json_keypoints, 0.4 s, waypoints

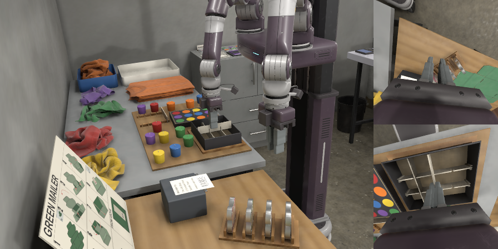R 359 131 67, 0 0 -100, 0 100 0, 1. L 315 543 160, 0 1 -100, -20 98 1, 16. Base. Camera 746 1337 634, -21 -89 -40, -96 26 -8
{"right": {"points": [359.6, 131.6, 187.5, 359.0, 120.7, 67.5, 359.1, 142.1, 67.4]}, "left": {"points": [315.1, 541.9, 279.5, 311.1, 560.6, 159.6, 318.3, 524.9, 159.4]}, "base": [0.0, 0.0, 0.000]}

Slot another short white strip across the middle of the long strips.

{"right": {"points": [359.0, 131.3, 163.4, 358.7, 120.7, 43.5, 358.7, 141.2, 43.4]}, "left": {"points": [314.5, 541.6, 279.9, 310.4, 560.3, 160.1, 317.6, 524.6, 159.8]}}
